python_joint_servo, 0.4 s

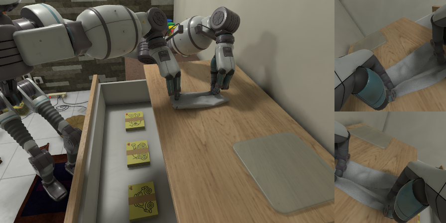R joints 141 -2 -95 79 69 -101 124, 802 227 971, 13 11 -99, 71 -70 2, 6, tips 22 38 154, 24 75 155, 9 54 93. L joints 106 38 -32 66 79 -92 -26, 914 337 969, -8 -11 -99, -71 71 -2, 0, tips 22 -48 151, 25 -68 153, 9 -55 83. Torso joints 271. Camera 1126 -306 1377, -44 65 -62, 83 56 1
right.servo_j([2.464, -0.035, -1.663, 1.375, 1.201, -1.769, 2.173])
right.gripper.move(0.006)
right.move_thumb(0.022, 0.038, 0.154)
right.move_index(0.024, 0.075, 0.155)
right.move_middle(0.009, 0.054, 0.093)
left.servo_j([1.856, 0.661, -0.551, 1.154, 1.379, -1.602, -0.447])
left.gripper.move(0.000)
left.move_thumb(0.022, -0.048, 0.151)
left.move_index(0.025, -0.068, 0.153)
left.move_middle(0.009, -0.055, 0.083)
torso.move(0.271)

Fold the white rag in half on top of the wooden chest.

right.servo_j([2.475, -0.029, -1.679, 1.372, 1.210, -1.754, 2.168])
right.gripper.move(0.001)
right.move_thumb(0.021, 0.047, 0.154)
right.move_index(0.025, 0.065, 0.155)
left.servo_j([1.864, 0.650, -0.553, 1.140, 1.376, -1.599, -0.449])
left.move_thumb(0.026, -0.078, 0.138)
left.move_index(0.031, -0.039, 0.139)
left.move_middle(0.009, -0.056, 0.079)
torso.move(0.269)
